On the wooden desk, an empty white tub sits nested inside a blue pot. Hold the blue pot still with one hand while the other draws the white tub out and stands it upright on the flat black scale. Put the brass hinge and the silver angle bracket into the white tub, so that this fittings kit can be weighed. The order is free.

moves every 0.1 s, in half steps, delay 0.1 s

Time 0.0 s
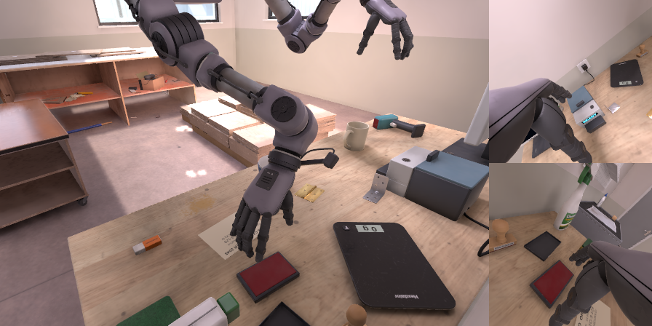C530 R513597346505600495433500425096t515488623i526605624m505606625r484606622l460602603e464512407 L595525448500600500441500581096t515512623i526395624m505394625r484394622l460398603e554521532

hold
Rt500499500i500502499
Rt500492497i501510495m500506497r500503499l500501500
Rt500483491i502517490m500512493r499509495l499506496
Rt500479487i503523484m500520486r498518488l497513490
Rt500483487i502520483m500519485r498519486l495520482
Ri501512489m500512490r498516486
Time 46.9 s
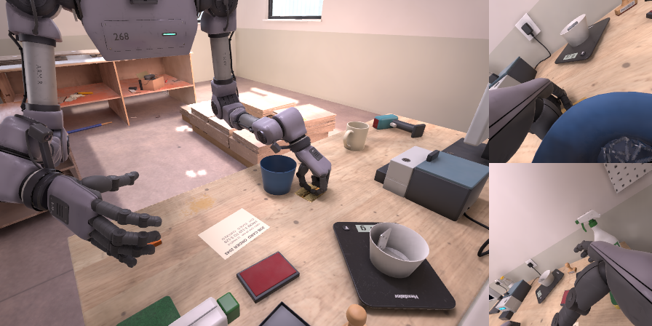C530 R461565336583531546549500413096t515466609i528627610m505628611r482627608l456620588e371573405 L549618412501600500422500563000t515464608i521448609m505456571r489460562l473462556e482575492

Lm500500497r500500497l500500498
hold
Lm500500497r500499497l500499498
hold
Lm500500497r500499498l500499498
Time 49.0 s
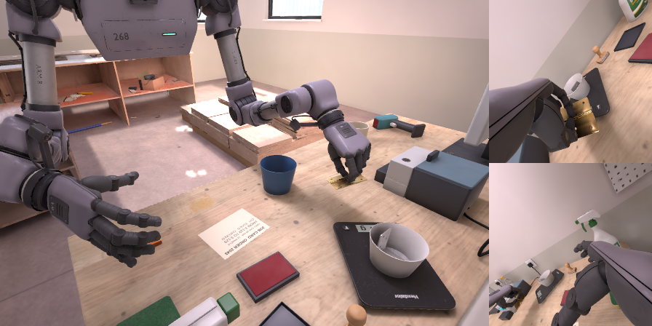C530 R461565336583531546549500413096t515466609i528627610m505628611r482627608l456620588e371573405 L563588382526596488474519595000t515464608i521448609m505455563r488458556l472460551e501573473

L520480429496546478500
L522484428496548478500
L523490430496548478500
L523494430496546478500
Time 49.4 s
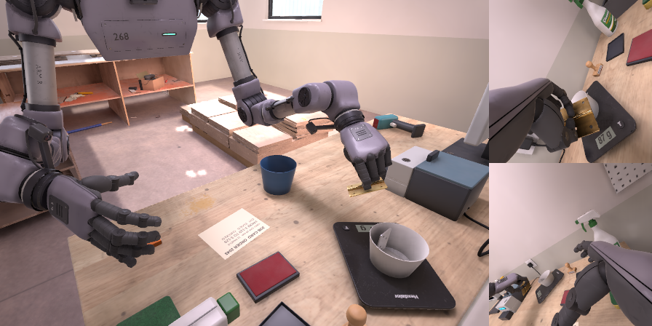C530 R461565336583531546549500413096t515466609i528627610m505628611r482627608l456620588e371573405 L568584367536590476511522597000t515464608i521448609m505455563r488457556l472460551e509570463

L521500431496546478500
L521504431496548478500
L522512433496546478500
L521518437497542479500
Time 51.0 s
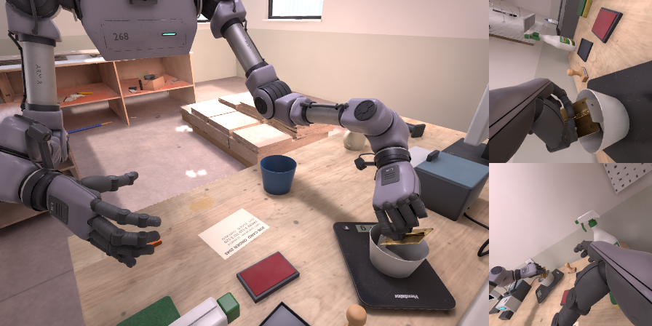C530 R461565336583531546549500413096t515466609i528627610m505628611r482627608l456620588e371573405 L576595340542576451568509572000t515464608i521448609m505455563r488457556l472460551e521555440

L500536500
L500528500
L500518500
L500510500
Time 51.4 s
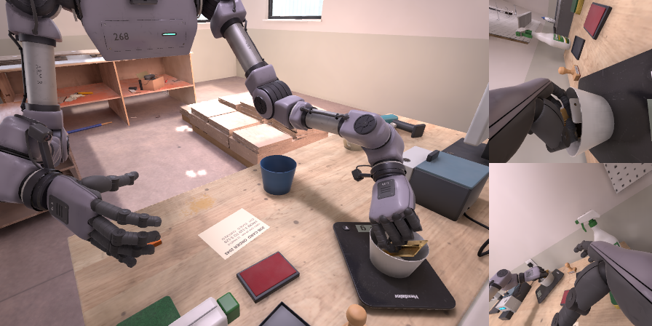C530 R461565336583531546549500413096t515466609i528627610m505628611r482627608l456620588e371573405 L576602340543576452568508573000t515464608i521448609m505455563r488457556l472460551e520555439

hold
hold
hold
Lt502495497i500505497
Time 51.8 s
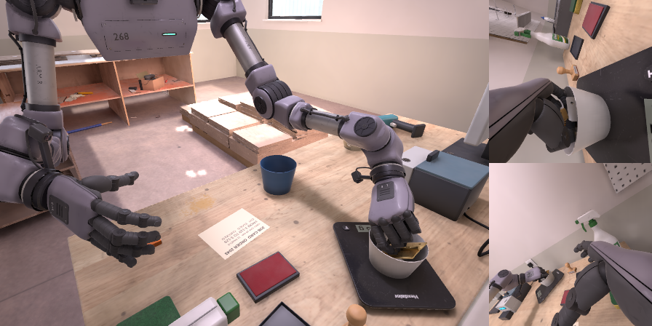C530 R461565336583531546549500413096t515466609i528627610m505628611r482627608l456620588e371573405 L576603340543576452568508573000t515464608i521448609m505455563r488457556l472460551e520555439

L500498500t500501500i500501500
L500496500i500499500
L500494500t500501500
L499486503t500503500i501494500m500501504r500501503l500501503
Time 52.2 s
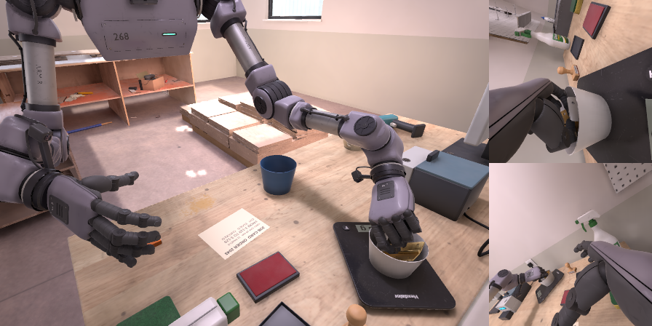C530 R461565336583531546549500413096t515466609i528627610m505628611r482627608l456620588e371573405 L576602340543576452568508573000t515465608i521448609m505455563r488457556l472460551e520555439

L497472503t500506500i501491500m500500506r500502506l501502505
L495452504t500509500i501489500m500500506r500503507l501502506
L491432509t500510500i501489500m500500506r500502506
L469422523t500510501i501489500m500501505l500501503
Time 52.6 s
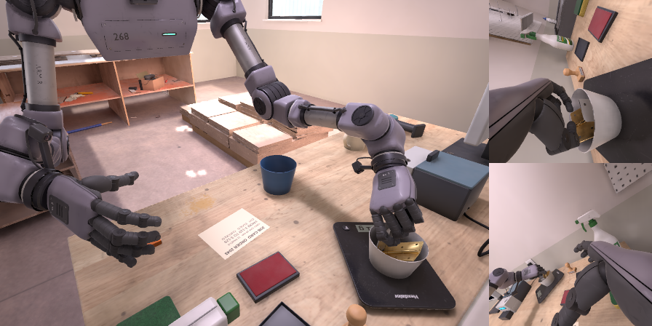C530 R461565336583531546549500413096t515466609i528627610m505628611r482627608l456620588e371573405 L575594341543576452568508573011t515472608i522437609m505456569r489460563l473462557e520556440

L446418541t500511500i501489500r500500502
L423432553t500511504i501490502m500500502
L411444561t500506503r500500501l500500501
L409456560t500502501
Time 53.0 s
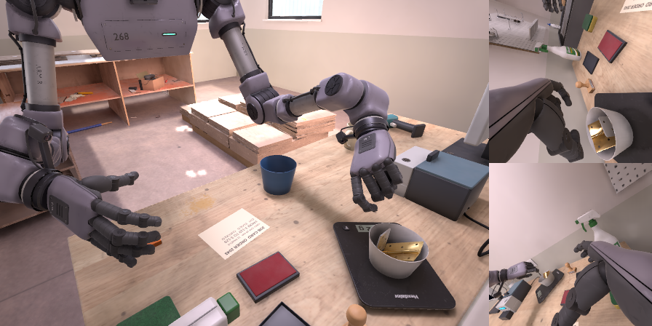C530 R461565336583531546549500413096t515466609i528627610m505628611r482627608l456620588e371573405 L563579350543576452568508573031t515486611i524423611m505456574r489460565l473463559e515563449

L418462556t500499498
L440472541
L460480527
L479492512
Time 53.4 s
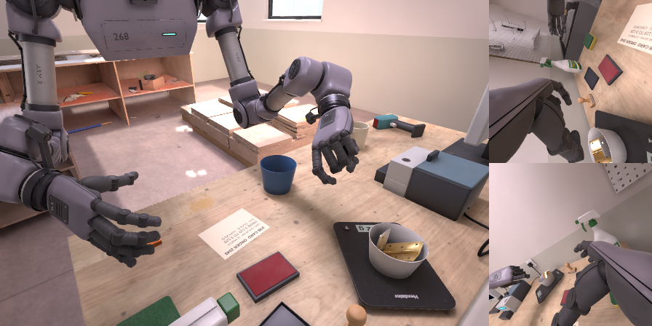C530 R461565336583531546549500413096t515466609i528627610m505628611r482627608l456620588e371573405 L548572360543576452568508573031t515485610i524422611m505456574r489460566l473463560e504570457

L493498503
hold
hold
hold
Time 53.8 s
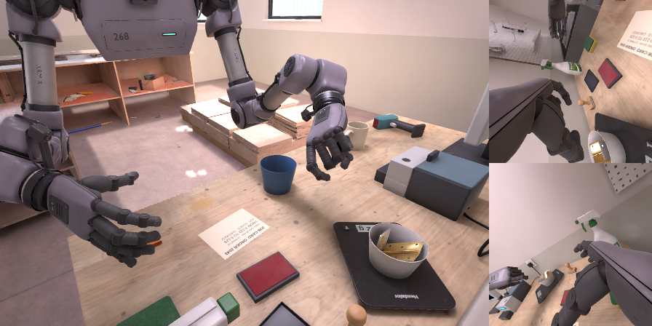C530 R461565336583531546549500413096t515466609i528627610m505628611r482627608l456620588e371573405 L547571361543576452568508573031t515485609i524422611m505456574r489460566l473463560e502571458

hold
hold
hold
hold
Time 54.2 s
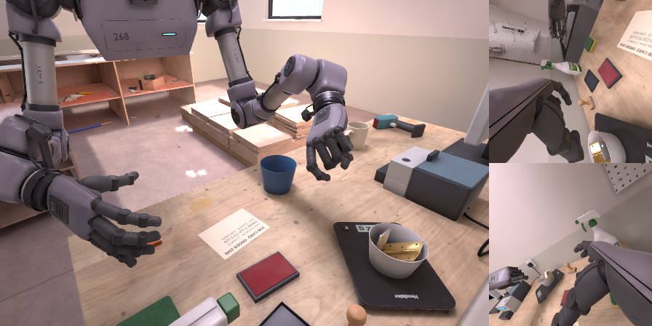C530 R461565336583531546549500413096t515466609i528627610m505628611r482627608l456620588e371573405 L547571361543576452568508573031t515485609i524422611m505456574r489460566l473463560e502570458

hold
hold
hold
hold
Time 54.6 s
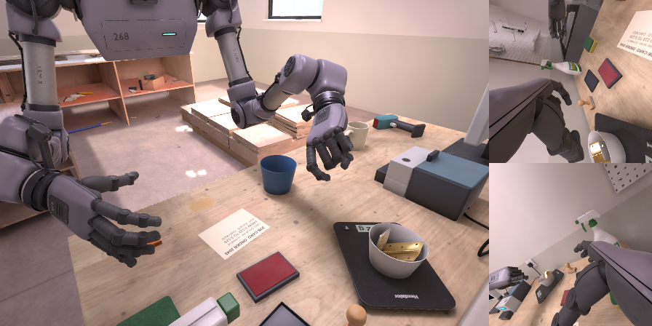C530 R461565336583531546549500413096t515466609i528627610m505628611r482627608l456620588e371573405 L547571361543576452568508573031t515485609i524422611m505456574r489460566l473463560e502570458

done
